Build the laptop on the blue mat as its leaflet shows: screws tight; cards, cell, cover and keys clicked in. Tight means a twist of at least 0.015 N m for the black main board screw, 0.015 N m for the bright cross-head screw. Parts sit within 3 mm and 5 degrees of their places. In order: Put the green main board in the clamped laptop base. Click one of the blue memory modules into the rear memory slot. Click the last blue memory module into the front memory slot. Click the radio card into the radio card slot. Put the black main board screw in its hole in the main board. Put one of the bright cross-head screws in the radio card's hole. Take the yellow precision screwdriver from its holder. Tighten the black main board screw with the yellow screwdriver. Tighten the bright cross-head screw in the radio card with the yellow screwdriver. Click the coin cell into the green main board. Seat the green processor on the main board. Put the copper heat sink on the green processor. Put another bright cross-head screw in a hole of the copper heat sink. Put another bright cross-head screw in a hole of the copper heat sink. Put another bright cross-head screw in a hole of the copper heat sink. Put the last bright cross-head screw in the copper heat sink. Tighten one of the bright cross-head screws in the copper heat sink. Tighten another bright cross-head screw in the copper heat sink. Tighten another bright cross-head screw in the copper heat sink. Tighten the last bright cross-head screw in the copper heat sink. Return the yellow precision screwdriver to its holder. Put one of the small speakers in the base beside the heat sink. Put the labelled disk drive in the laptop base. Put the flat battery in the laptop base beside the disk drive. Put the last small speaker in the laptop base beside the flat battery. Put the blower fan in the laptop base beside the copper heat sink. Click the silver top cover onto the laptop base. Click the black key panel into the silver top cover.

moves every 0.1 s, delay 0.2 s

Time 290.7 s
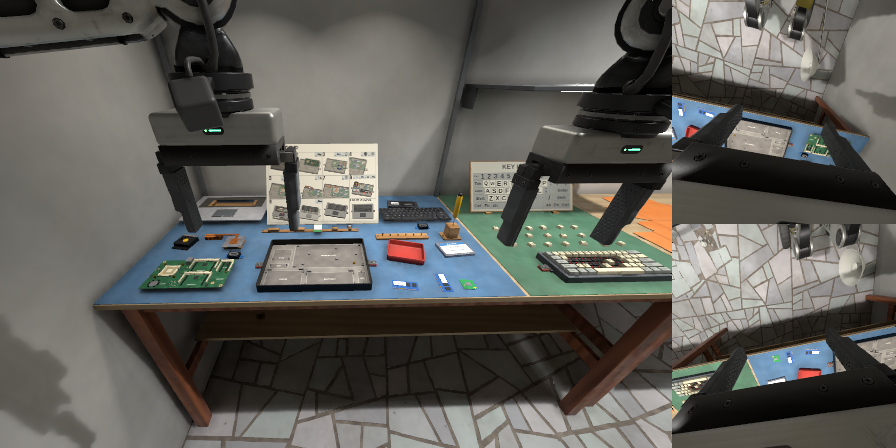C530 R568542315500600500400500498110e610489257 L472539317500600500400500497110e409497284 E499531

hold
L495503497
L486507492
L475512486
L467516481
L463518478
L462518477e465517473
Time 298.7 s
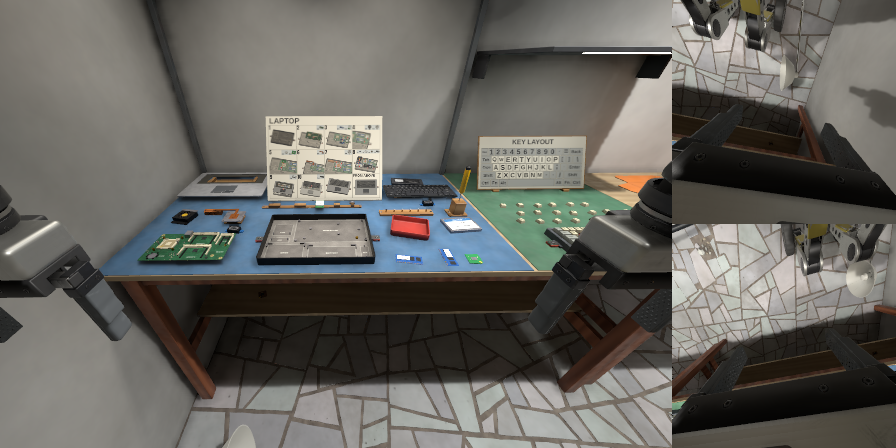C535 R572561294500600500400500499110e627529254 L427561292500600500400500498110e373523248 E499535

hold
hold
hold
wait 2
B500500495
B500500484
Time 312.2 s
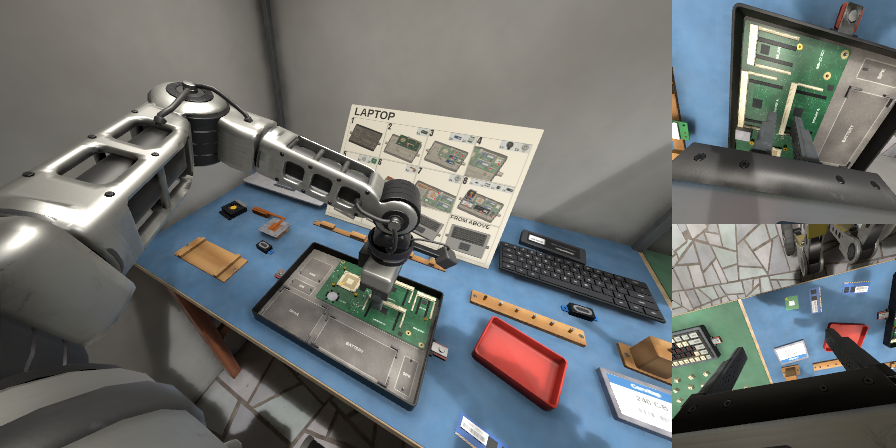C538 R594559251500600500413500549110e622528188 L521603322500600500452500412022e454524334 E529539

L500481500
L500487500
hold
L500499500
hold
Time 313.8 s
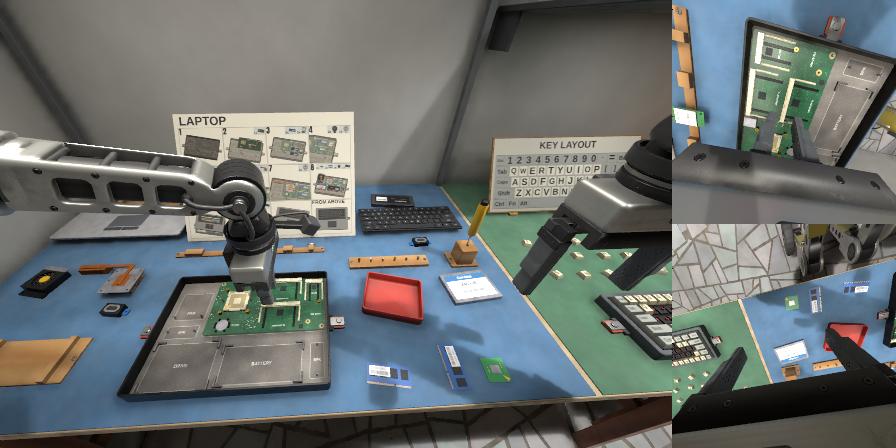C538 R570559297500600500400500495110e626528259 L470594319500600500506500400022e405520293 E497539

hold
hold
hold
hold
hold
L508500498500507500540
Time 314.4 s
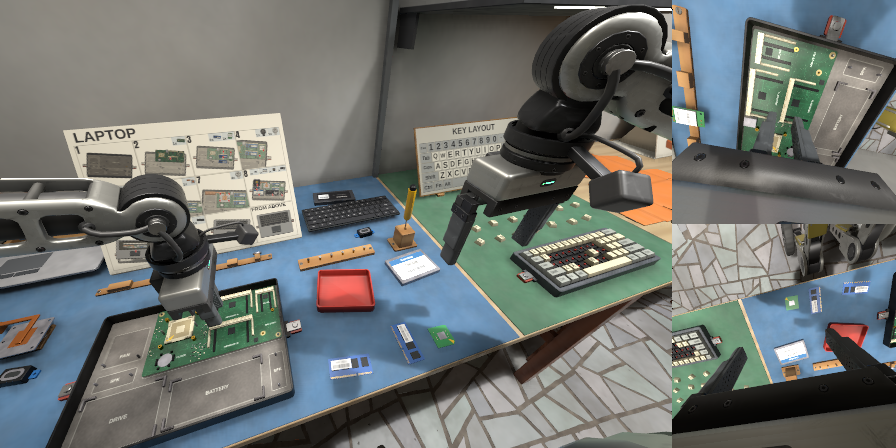C538 R551559312500600500404500471110e616528289 L450594309500600500530500404022e393520268 E483539

L517500496500515500540
L526500494500523500540
L531501493500528500521
L534501492500531500500
L535501491500531500500e522498517
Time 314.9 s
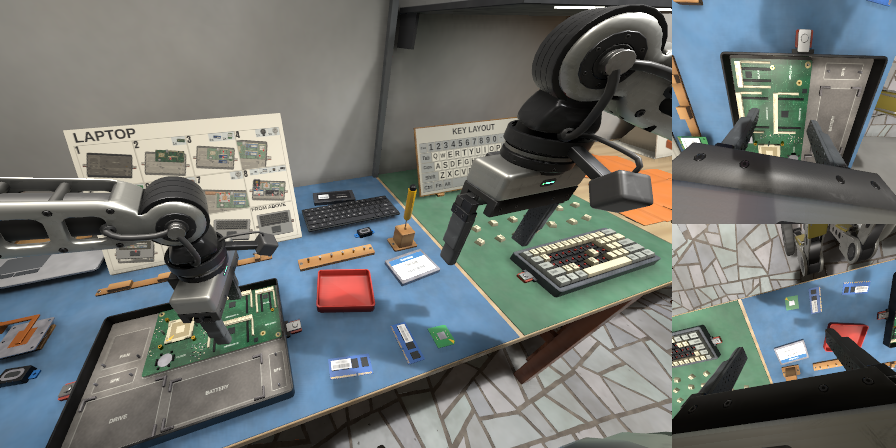C538 R551559312500600500404500471110e616528289 L458594307500600500504500400079e397521271 E483539

L535500491500531500500e525498517
L535500492500531500500e525499516
L535500492500531500500
L535501492500531500500
L535501492500531500500
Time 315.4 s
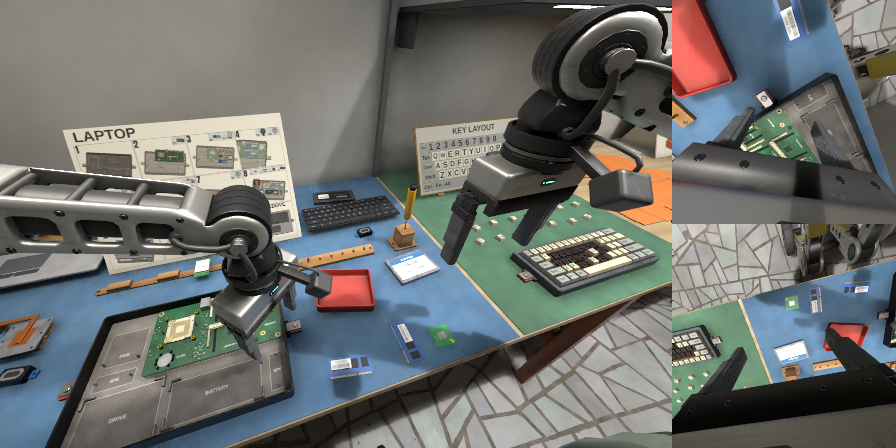C539 R551559312500600500404500471110e616528289 L477594302500600500448500415079e409520281 E483539

L534500492500531500500
L534500491499531500500
L534501492499530499500
L530501493500527499500
L524502494500522500500
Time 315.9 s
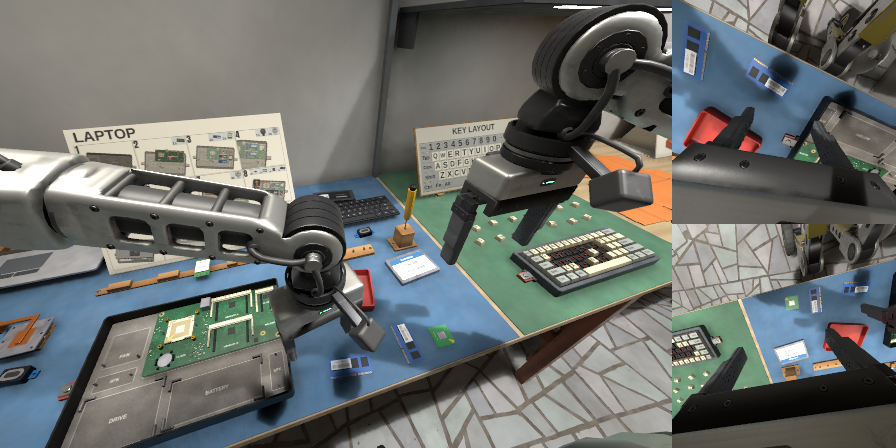C538 R551559312500600500404500471110e616528289 L494595298499600500412499453079e425522288 E483539

L515506496500514500500
L508510498500507500500
hold
L500502500
hold
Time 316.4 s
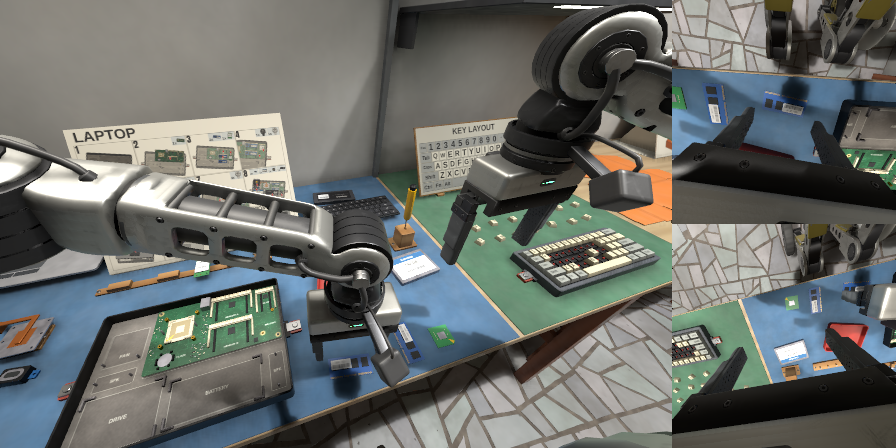C538 R551559312500600500404500471110e616528289 L505598296499600500401499487079e436525291 E483539

hold
hold
L501509500
L501518500500500499500
L500519500
L500513501
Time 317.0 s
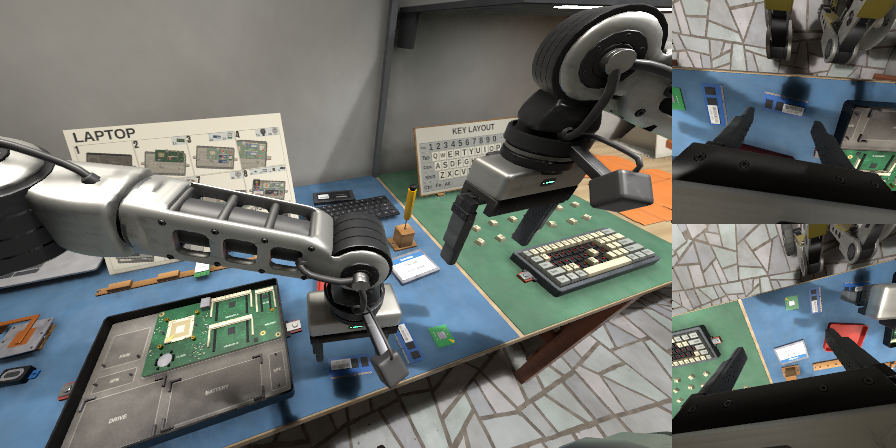C538 R551559312500600500404500471110e616528289 L505599296499600500401499486079e436526291 E483539

L500507500
hold
hold
L500501500500500500460
L500501500500500500460
L500501500500500500460
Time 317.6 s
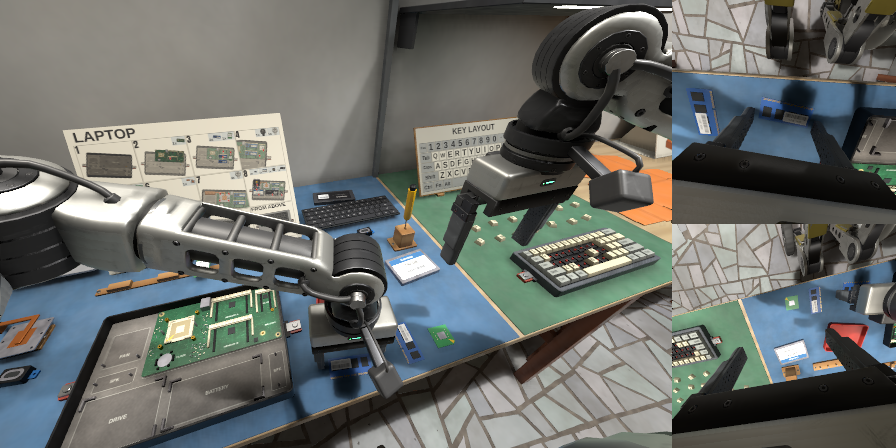C538 R551559312500600500404500471110e616528289 L505605296500600500401500487079e436530291 E483539

L500501500500500500490
L499494500500499500490
L498482500500496500490
L496475502500488500500
L492478503499477500500
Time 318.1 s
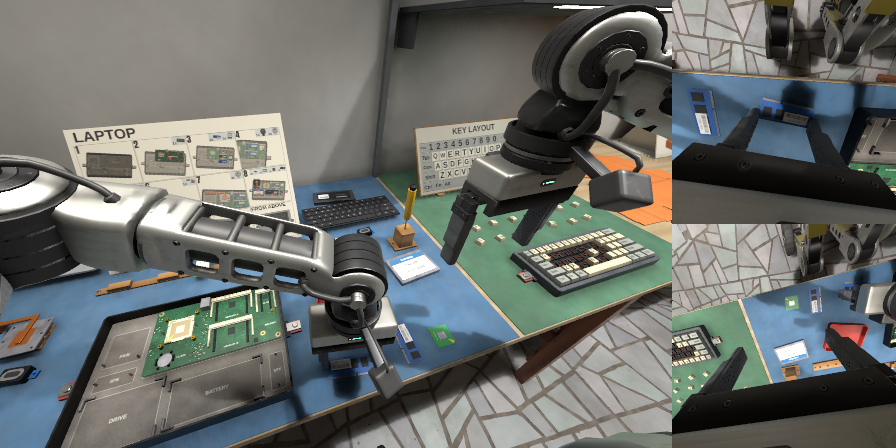C538 R551559312500600500404500471110e616528289 L505604296500600500401500486067e436529291 E483539

L487485505498469500500
L484491506498467500500e486491496
L482496507498467501500
L481499507498467501500
L480500508499467501500
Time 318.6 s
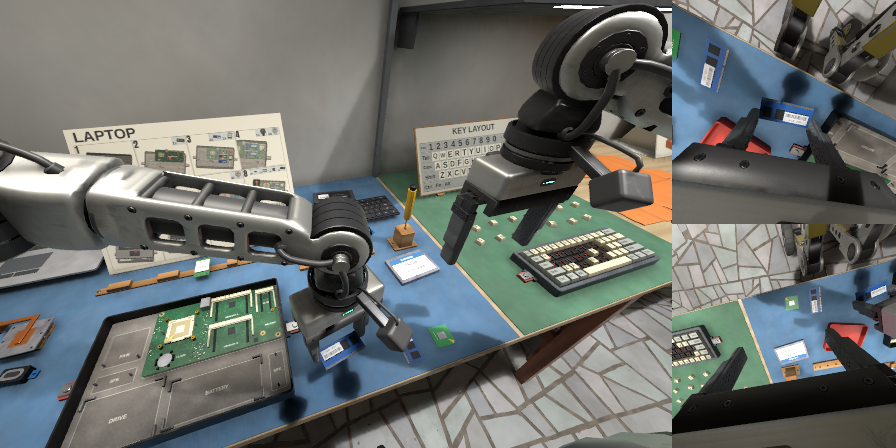C538 R551559312500600500404500471110e616528289 L501595297500600498413499451067e430523289 E483539

L480500507499467501500
L480500507498467501500
L481500507498467502500
L481500508499466502500
L480500508499466502500
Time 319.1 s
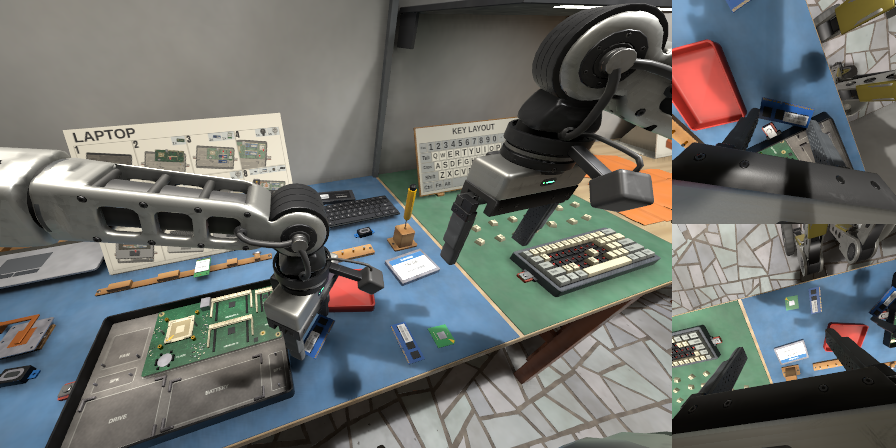C538 R551559312500600500404500471110e616528289 L490594301501600496458496409067e421522287 E483539

L480500507498467502500e486495493
L480500507498467502500e487494493
L481499508499467502500
L480499508499467502500
L480500508498467503500
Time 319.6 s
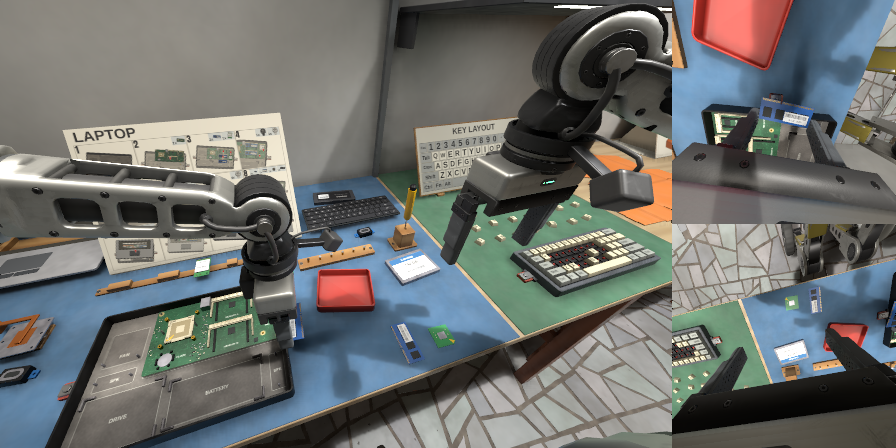C539 R551559312500600500404500471110e616528289 L479594306501600493527493404067e414520283 E483539

L481500507498467503500
L481500507498467503500
L480500507498467503500
L480500508498467503500
L480500508498467503500e493495494
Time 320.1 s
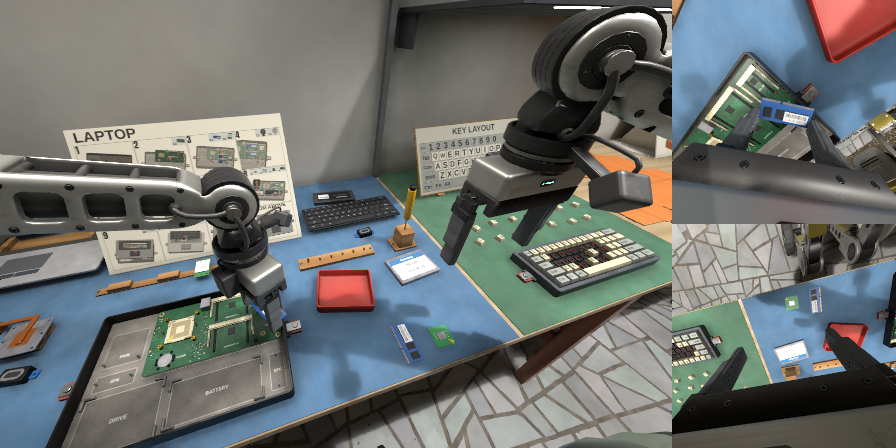C538 R551559312500600500404500471110e616528289 L469594309502600491574492433067e408519279 E483539

L481500507498467504500
L481499507498467503500
L482500507498469503500
L484501506498473503500
L488504505499480502500
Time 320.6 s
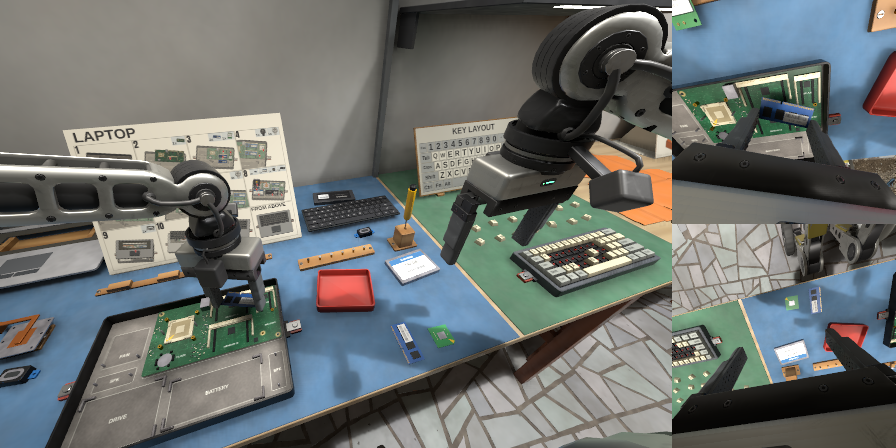C538 R551559312500600500404500471110e616528289 L457594314503599488600497497067e403517276 E483539

L493508503500488501500
L496508501500494501500
hold
L500501500
hold
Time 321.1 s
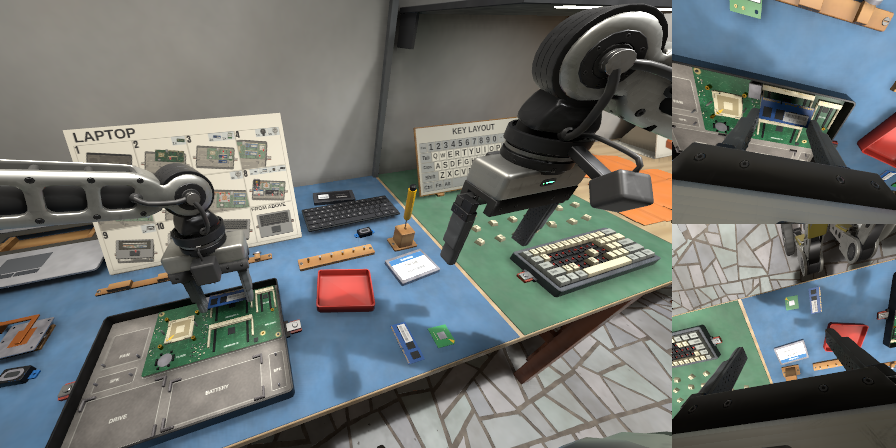C538 R551559312500600500404500471110e616528289 L452596316504599487596500529067e401518275 E483539

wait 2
L500506500
L500511500
L500511500
L500508500500499500500
hold
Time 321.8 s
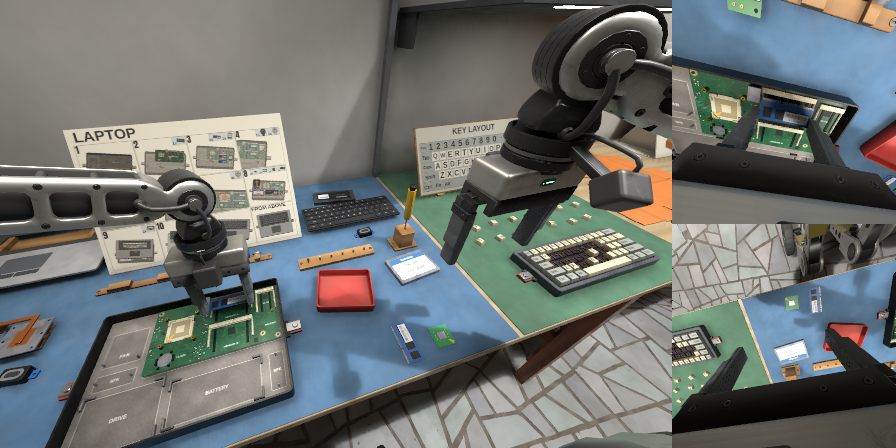C538 R551559312500600500404500471110e616528289 L451599316504599487596500529067e402519275 E483539

hold
L501500500
hold
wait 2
L500500500500500500510
L500500500500500500506
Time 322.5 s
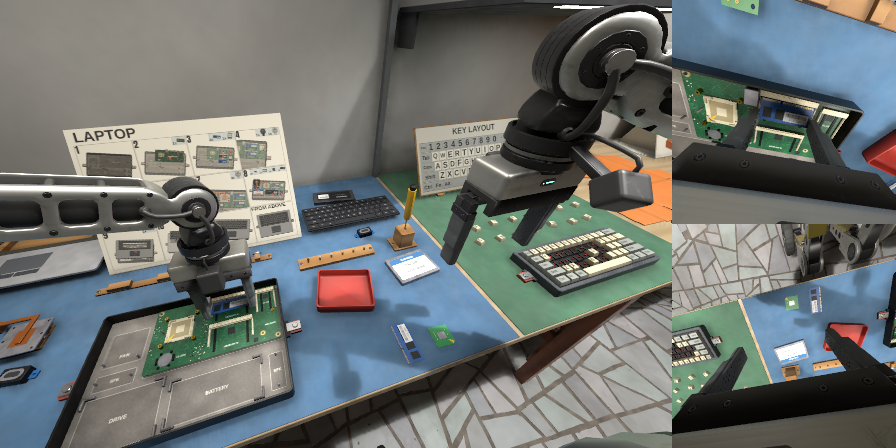C538 R551559312500600500404500471110e616528289 L452601316504599487595500530067e402521276 E483539

hold
hold
L500497500
L500491500
L500490500
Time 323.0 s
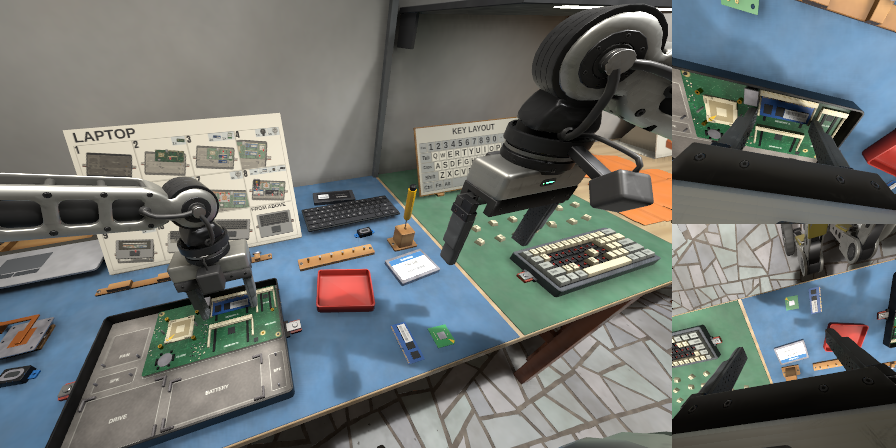C538 R551559312500600500404500471110e616528289 L452601316504599487595500530073e402521276 E483539

hold
hold
hold
L500501498496500498460
L501502496493500497460
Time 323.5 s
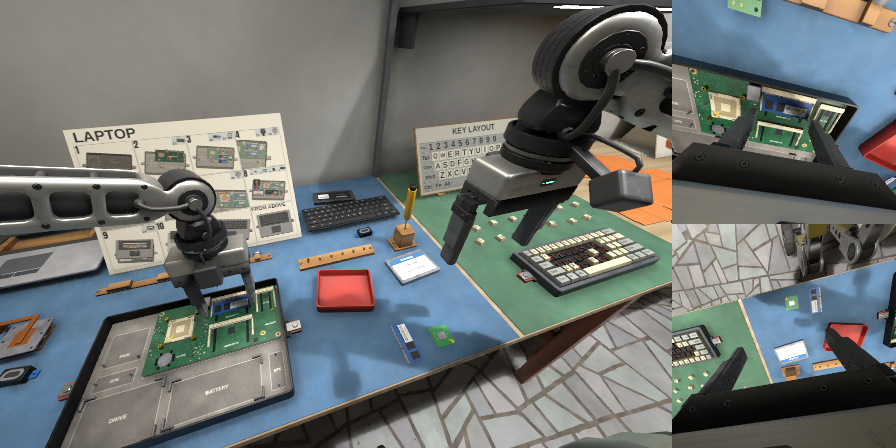C538 R551559312500600500404500471110e616528289 L452598316504599487595500530073e402519275 E483539

L502502495492501497465
L502502494491501497500
L502503494490500497500
L502503495491500498500
L501505496493500498500
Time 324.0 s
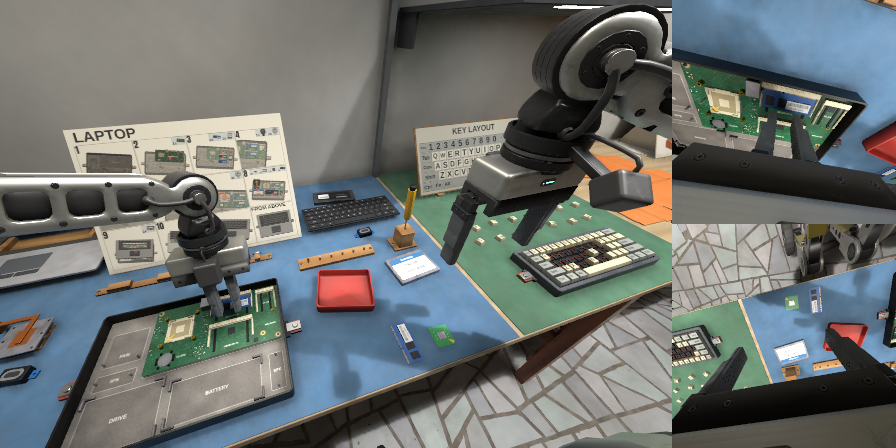C538 R551559312500600500404500471110e616528289 L452599314508597475596500530020e402522277 E483539

L500507498495500498500
L499506502
L498502505
L498500506
L498500507
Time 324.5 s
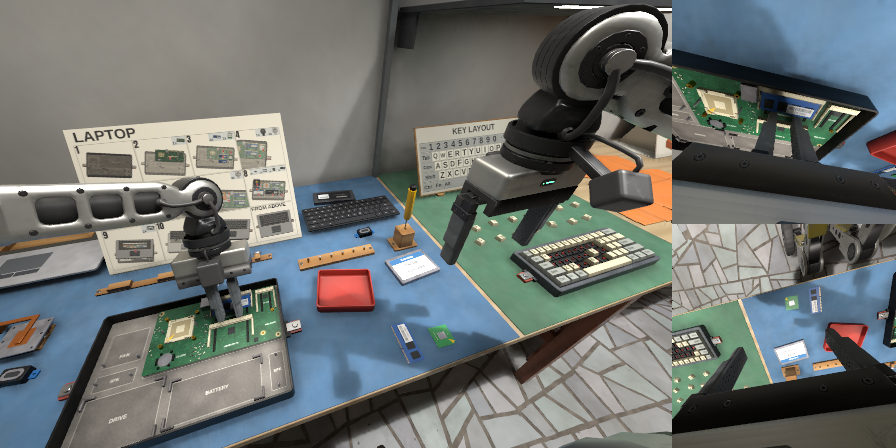C538 R551559312500600500404500471110e616528289 L453602313512593464596500530020e405527279 E483539

L498501508
L497501510
hold
L498500509
L500499503
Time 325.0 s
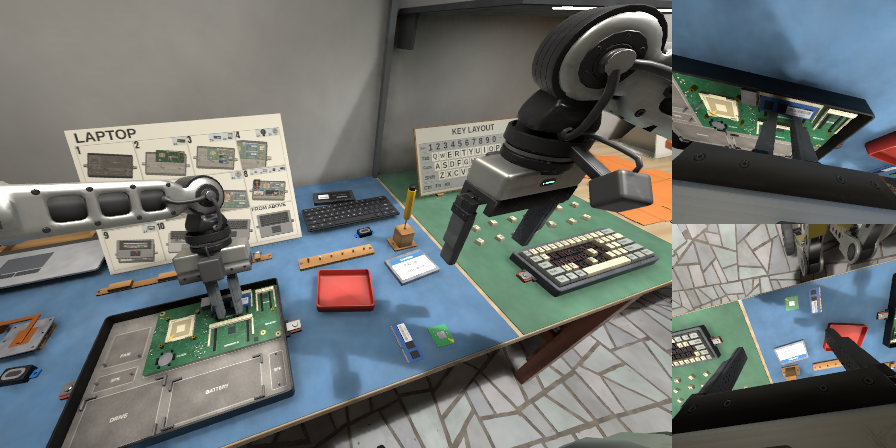C538 R551559312500600500404500471110e616528290 L452602314512592462596500529020e406528280 E483539

L501496498
L501487497
L501480498
L500481500e500485498
L500486500e501488499
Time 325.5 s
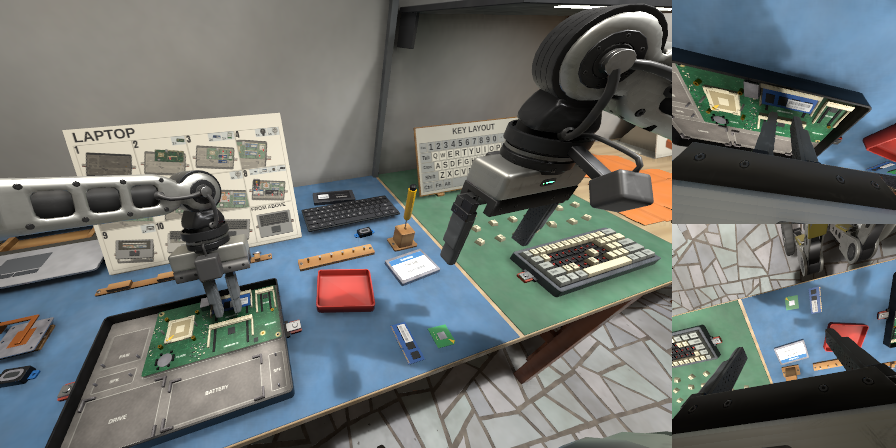C538 R551559312500600500404500471110e616528289 L452598313512593464595500530020e405526279 E483539

Le500495499
L500498500
hold
hold
R496506501500508500470 L496492495501500501500
R491513502500516500500 L490484489502500501500
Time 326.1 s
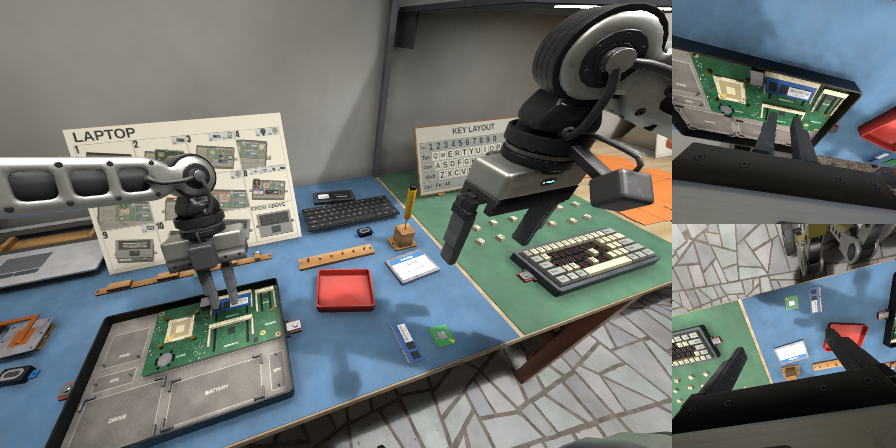C538 R551559312500600500404500471110e616528289 L452593313512593464595500530020e404521278 E483539

R486520503500524500500 L482479480505500501500
R484524504500530500500 L475478472507500502500
R483525504500532500500 L472478469507500503500
R483526503500532500500 L471478468507500503500
R484526500501533501500e492501509 L470477468507500502500
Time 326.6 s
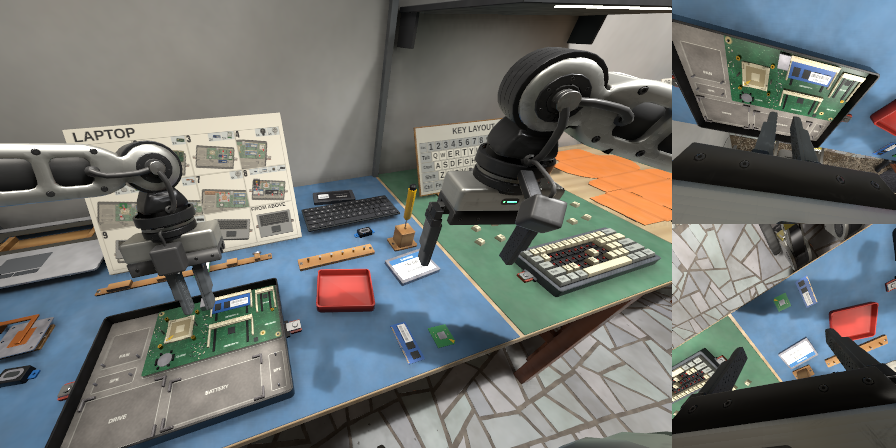C539 R546567314500600500400500505110e613529293 L445585305509595471595500530020e395514268 E483539

R485525496501533501500e493501508 L470477467507500502500
R487524492500533500500e493505509 L471477467507500503500
R489525489500533500500 L471477468507500503500
R490524485500533500500 L471477468507500503500
R491523483500532500500 L472478469506500503500
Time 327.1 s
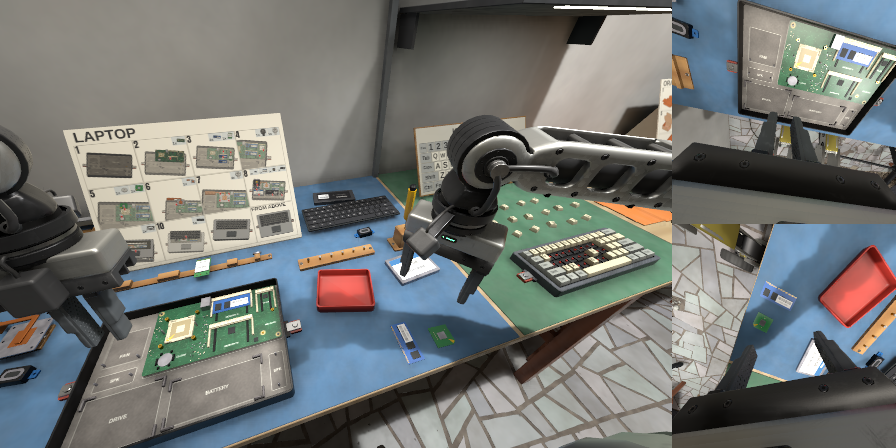C538 R538580313500600500417500556080e608531299 L431574289506599484595499530020e380510242 E483539

R493522484500529500500 L475481473505500502500
R495520487500524501500 L479484477505500502500
R497517491500516500500 L484488483503500502500
R498514495500508500500 L490492489502500501500
R499509499 L495496495
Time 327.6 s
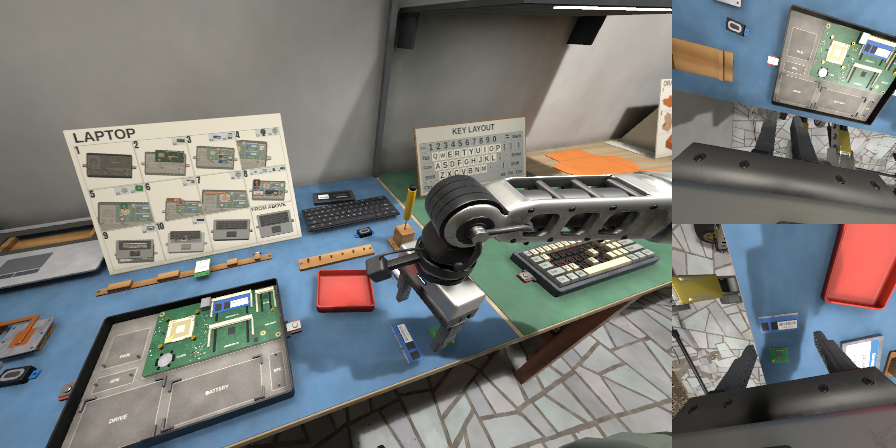C538 R533594305500600500465500594080e606536302 L416562272501600498595500530020e373518215 E483539

hold
hold
hold
R501509500
R501517500
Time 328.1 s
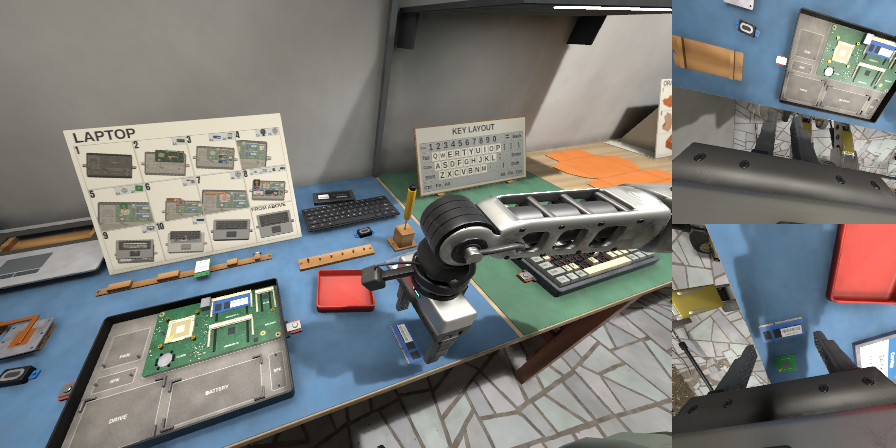C538 R533598303500600500472500596080e605538303 L413560269500600500595500530020e373520211 E483539

R501518500
R500514499
R500508499
hold
hold
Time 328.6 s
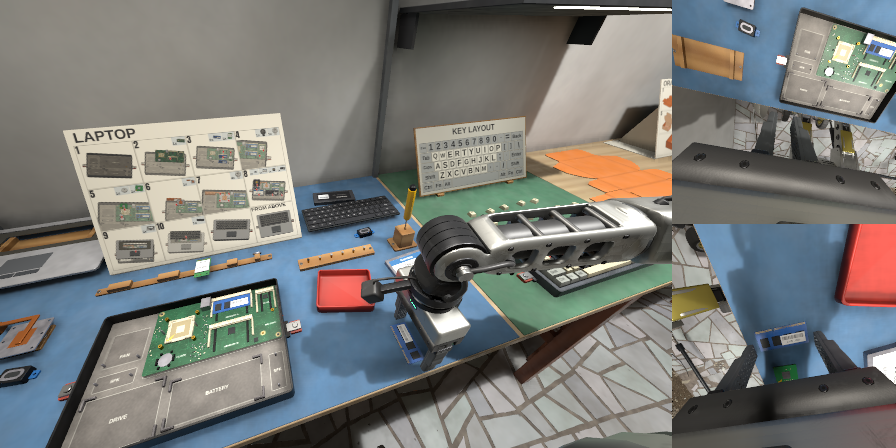C538 R533605303500600500472500596080e605541302 L413560269500600500595500530020e373520211 E483539

R500500500500500500460
R500500500500500500460
R500500500500500500460
R500501500500500500490
R499494500500501500490
R498482500500502500490
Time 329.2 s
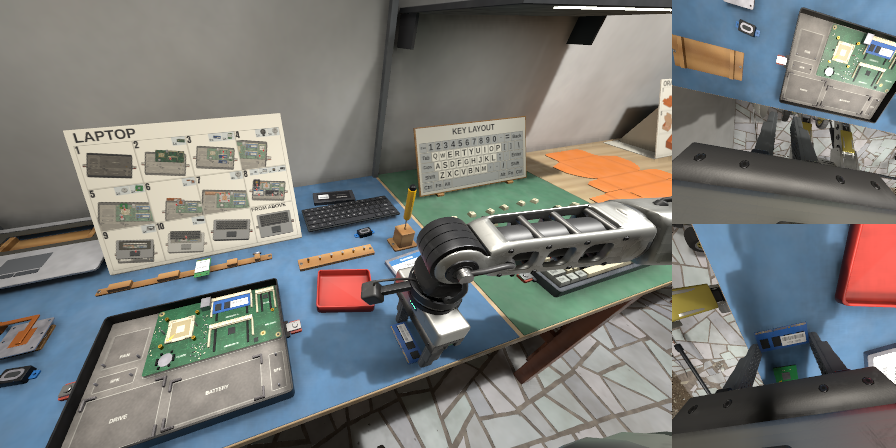C538 R533605303500600500472500596067e605541302 L413560269500600500595500530020e373520211 E483539

R489475500499508499500
R472476500498519499500e470493526
R458483501498527498500e452494536
R450492500499529497500e443501536
R448498499499530497500e441504530
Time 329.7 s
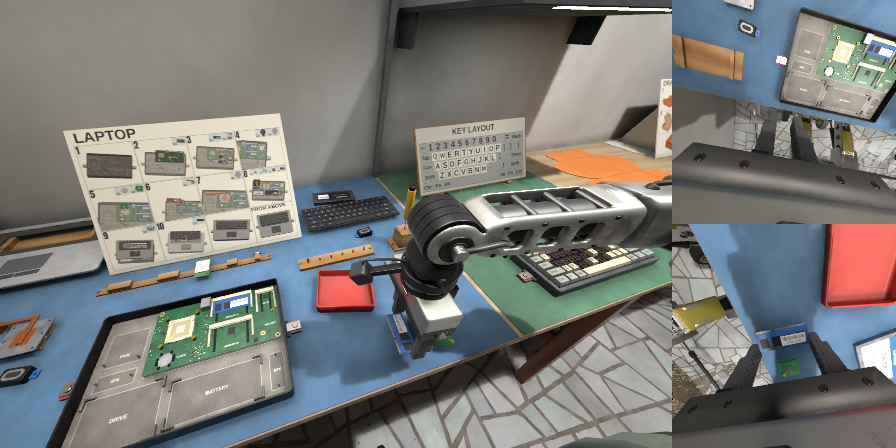C538 R529598303500600499481501598067e599539308 L413560269500600500595500530020e373520211 E483539

R447500499499530498500e441506522
R447500500499530498500e444504516
R446500500499530498500
R446500500499530498500
R446499499499530498500
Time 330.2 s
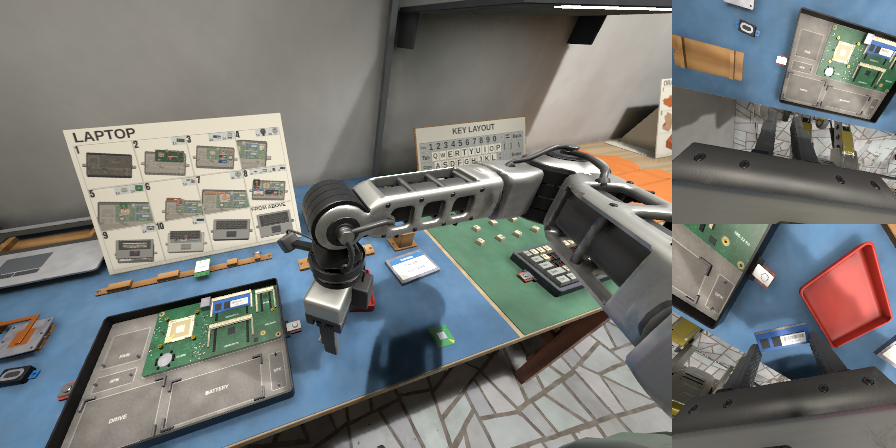C538 R499594303505600495541503591067e567540323 L413559269500600500595500530020e373520211 E483539

R447500500499530498500
R447500500499530498500
R451500500499528498500
R456500500499524499500
R468504501500518499500
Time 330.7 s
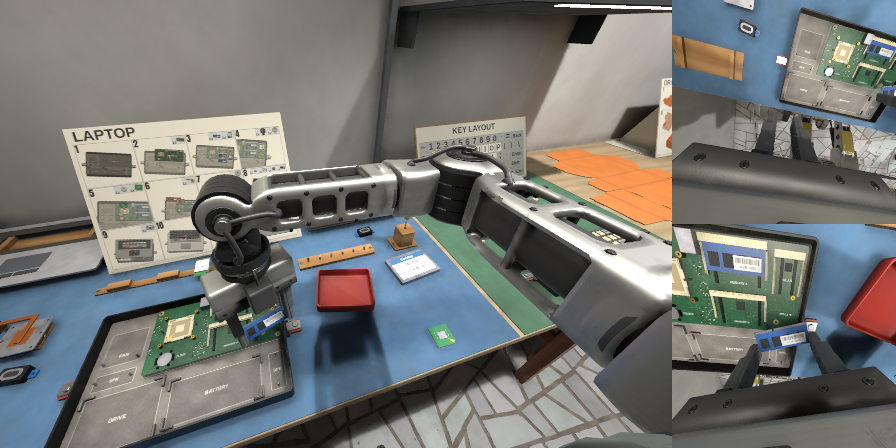C538 R470593303506599489584501555067e538541322 L413559269500600500595500530020e373520211 E483539

R483509501500510500500
R494510501500504501500
R498505501
hold
hold
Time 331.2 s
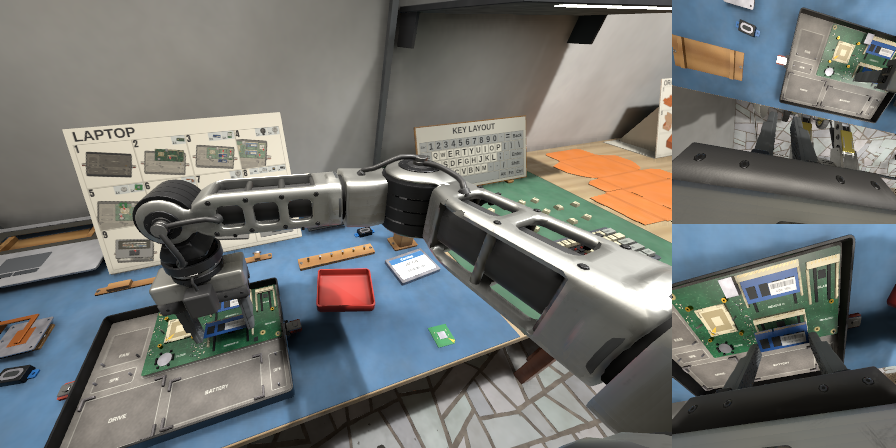C538 R456596303504599487595500530067e525542318 L413559269500600500595500530020e373520211 E483539

hold
R501505500
R501511500
R500511500
R500508500
R500505500
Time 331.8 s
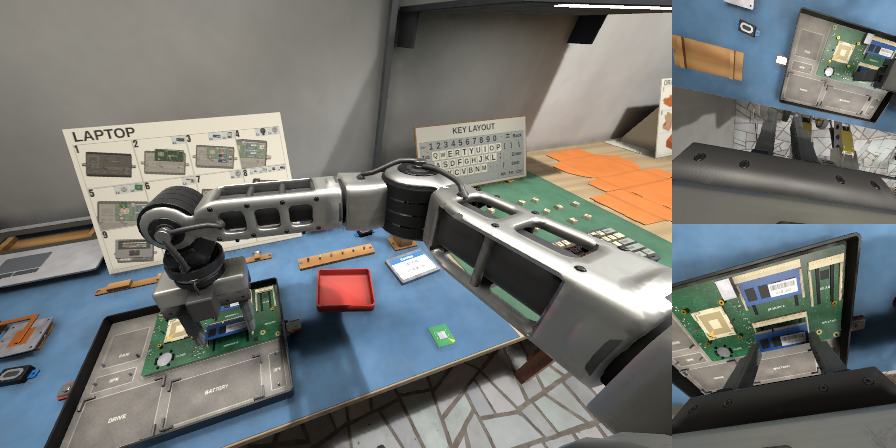C538 R456598303504599487595500530067e525543318 L413559269500600500595500530020e373520211 E483539

hold
hold
R500500500500500499510
R500500500500500499506
R500499500
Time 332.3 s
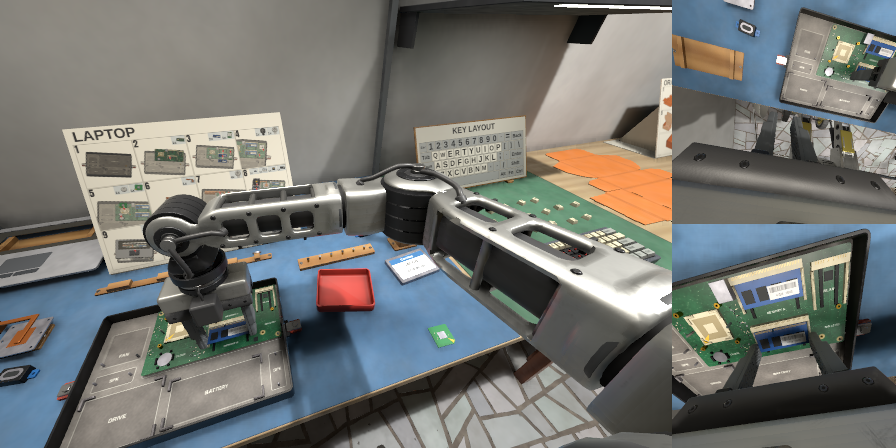C538 R456601303504599487595500530067e525544318 L413559269500600500595500530020e373520211 E483539

R500494500
R500490500
R500492500
hold
hold
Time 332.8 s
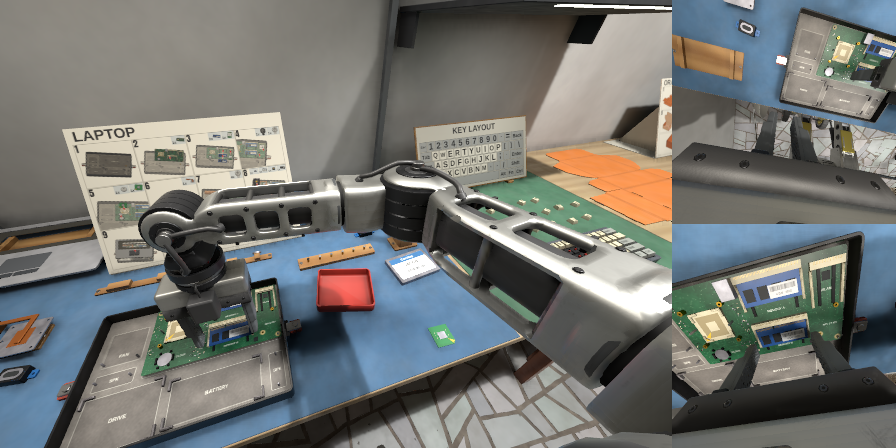C538 R456599303505599487595500530073e525543318 L413559269500600500595500530020e373520211 E483539

hold
R500501498497500499460
R501502496493500498460
R502502494491500498460
R502502494491500497480
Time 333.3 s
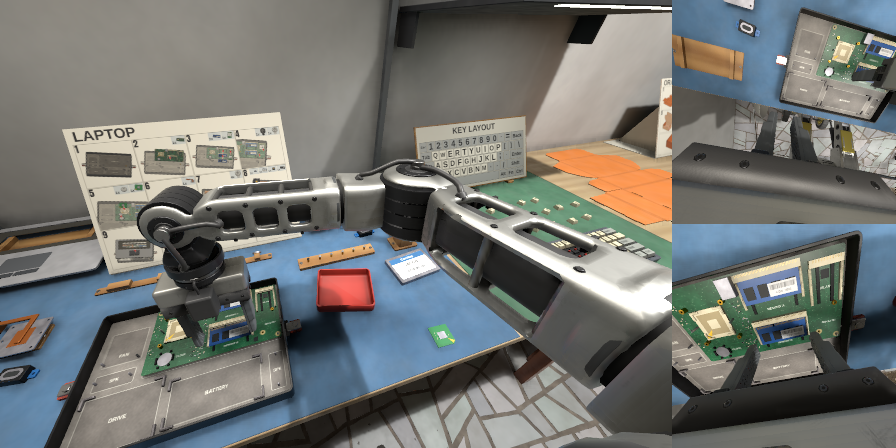C538 R456598302505598484595500530055e525543318 L413559269500600500595500530020e373520211 E483539

R501503494491500497500
R501503494491500497500
R502505496493500498500
R501506499495500499500
R500505502
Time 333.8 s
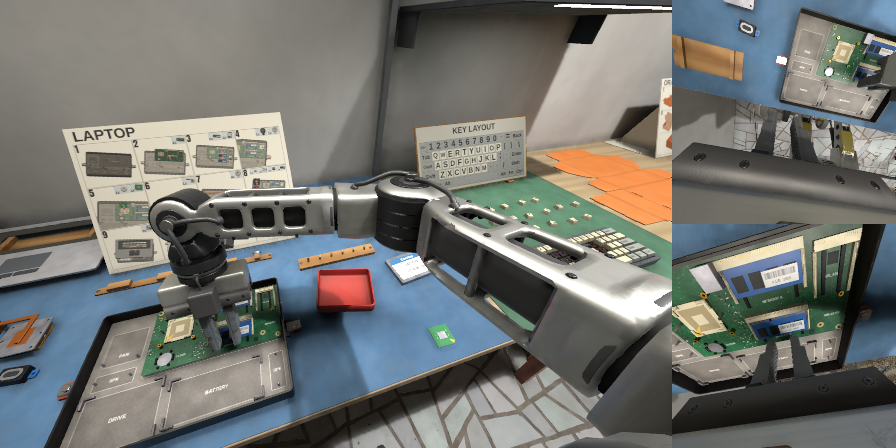C538 R457600299510594467595500530019e523547317 L413559269500600500595500530020e373520211 E483539

R498503505
R498501507
R498500507
R498500509
R497500511501501500500
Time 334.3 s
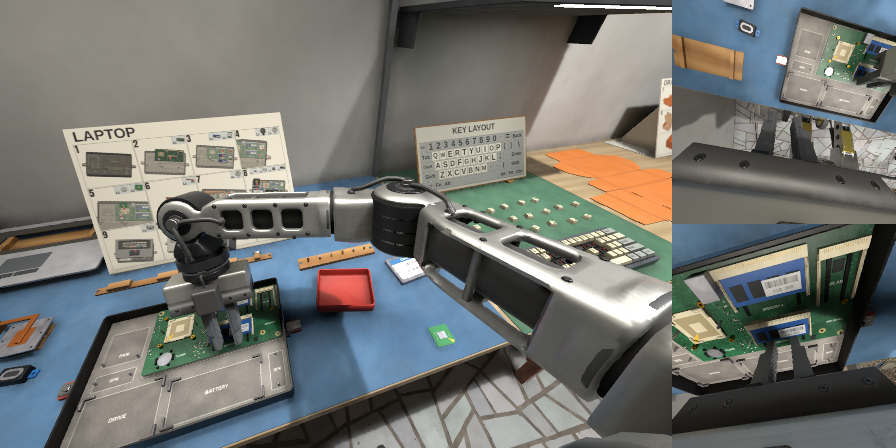C538 R456601300511592464595500530019e522548316 L413559269500600500595500530020e373520211 E483539

hold
R497500509
R499499504
R500496499
R501487498
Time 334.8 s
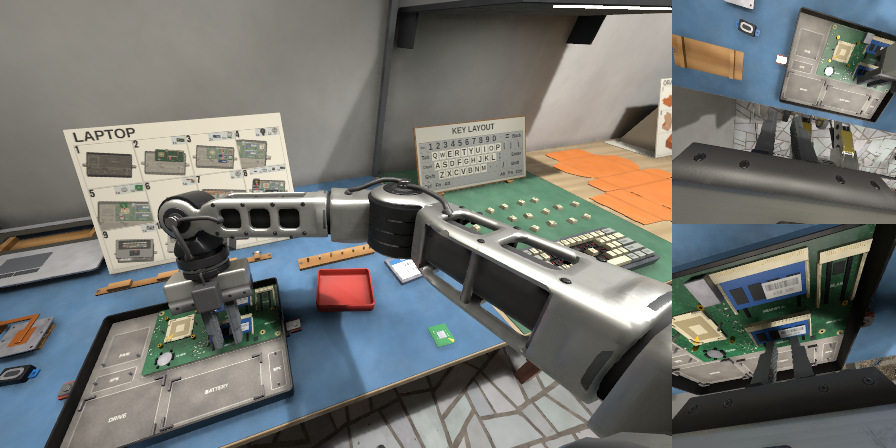C538 R456601301512592462595500530019e521548316 L413559269500600500595500530020e373520211 E483539

R501479498
R500480499
R500486500
R500493500
hold
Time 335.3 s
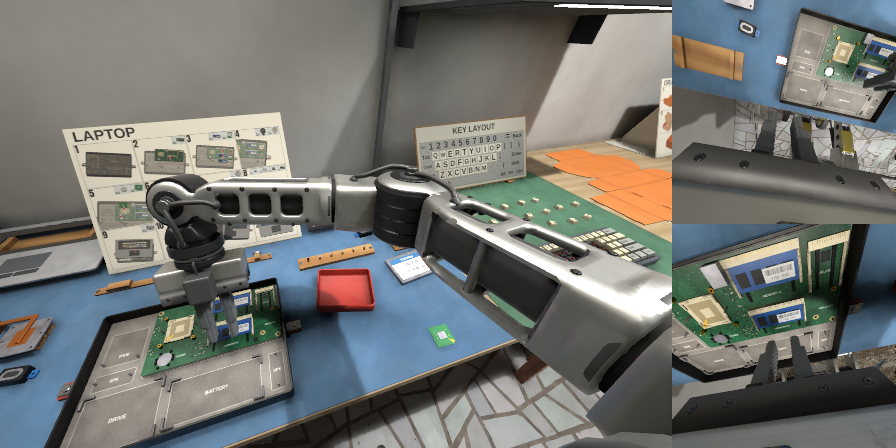C538 R456594300511593464596500529019e523545317 L413559269500600500595500530020e373520211 E483539

hold
hold
R508493501501500500500 L502505510500507500526
R519485502502500501500 L504510522500514500500
R534482505504500501500 L507515534500521500500e503483531
R545483507505500501500 L508519542500526500500e505482539
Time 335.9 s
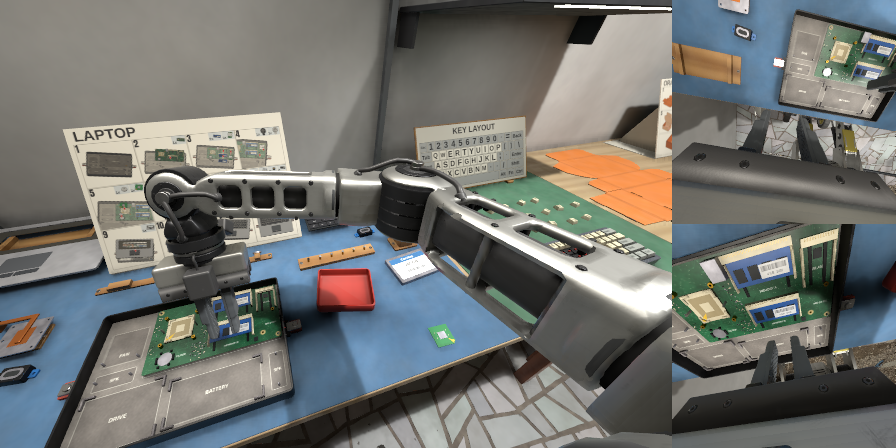C538 R459590300511593465596500529019e524543318 L414560272500600500597500523046e373519213 E483539

R551483507505500502500 L509521545500528500500
R553484507505500502500 L510521546501529500500
R553483507506500501500 L510520546501529500500
R552483507506500501500e552483499 L509521547501529500500
R552483507505499501500e553481495 L509521547501529500500
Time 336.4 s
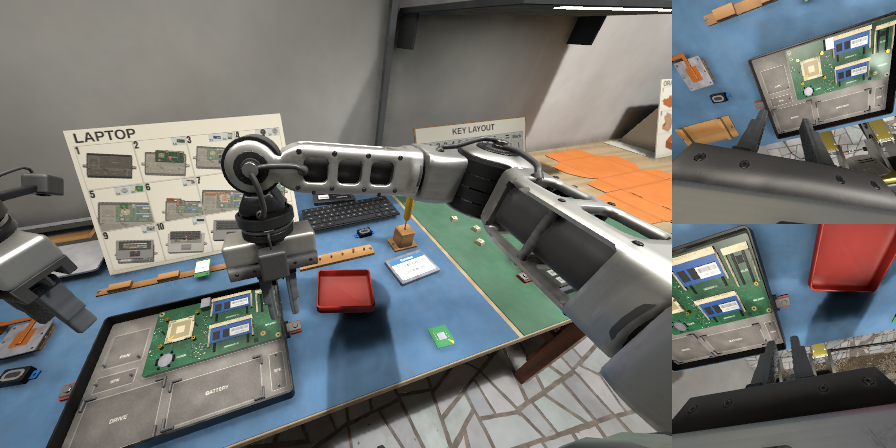C538 R484582303507596475596501529019e548539324 L418572295500600499597500474046e376513234 E483539

R552483507505499501500e554485490 L509521546501529500500
R552483507505500501500e554491485 L509521546501529500500
R552482507505500501500e553491480 L510520547501529500500
R553483507505500501500 L510521546501528500500
R552482507505500501500 L509520545501527500500
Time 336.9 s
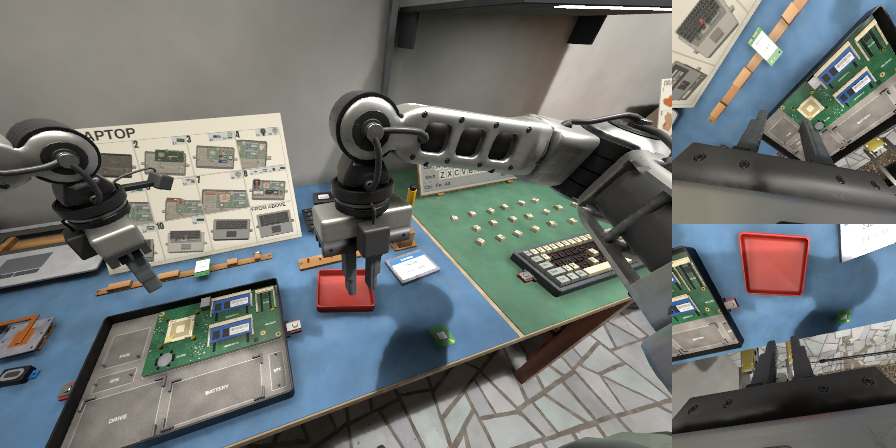C538 R512572307504599485596500529019e578531320 L423583320500600499569500428046e386515257 E483539

R552482507506500501500 L507518540501525500500
R551483507506500501500 L506516532501520500500
R546485505505500501500 L504515520501512500500
R539487505504500501500 L501513509501506500500
R529490504 L500508503
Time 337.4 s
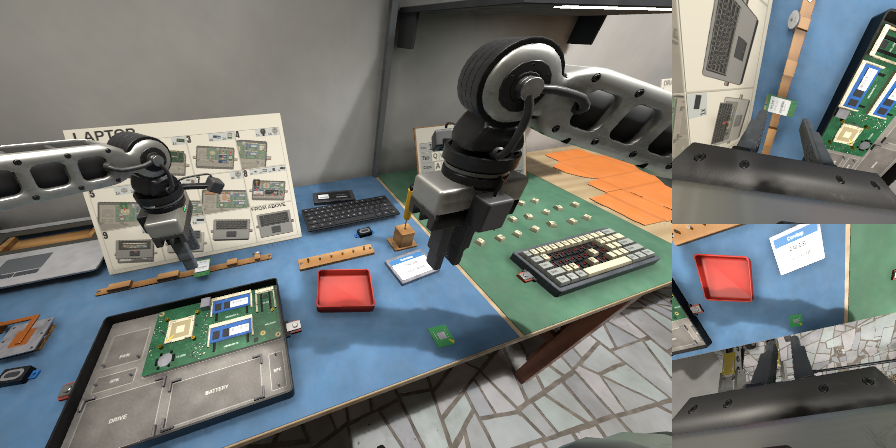C539 R537564310501600495596500529019e605528302 L427592340500600500534500406046e399524274 E483539

R519494503502500500500
R509497501 L500500500
R503499500
hold
hold
